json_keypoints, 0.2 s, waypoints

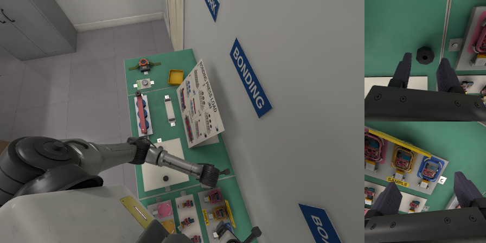R 160 -264 117, 18 -6 -98, -7 -100 5, 94. L 278 -46 46, 0 0 -100, -74 -67 0, 46. Base. Head 41 69. Camera 202 37 845, 27 24 -93, 65 -76 0
{"right": {"points": [138.9, -257.0, 234.8, 163.8, -207.6, 114.0, 156.1, -321.2, 119.8]}, "left": {"points": [278.1, -45.4, 166.3, 253.2, -67.6, 46.4, 302.6, -23.4, 46.2]}, "base": [0.0, 0.0, 0.000], "head": [0.713, 1.199]}

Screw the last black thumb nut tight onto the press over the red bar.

{"right": {"points": [139.2, -256.9, 235.7, 163.5, -206.8, 115.1, 156.2, -320.5, 120.3]}, "left": {"points": [278.2, -45.4, 142.3, 253.3, -67.7, 22.4, 302.6, -23.3, 22.2]}, "base": [-0.3, 0.0, 0.000]}
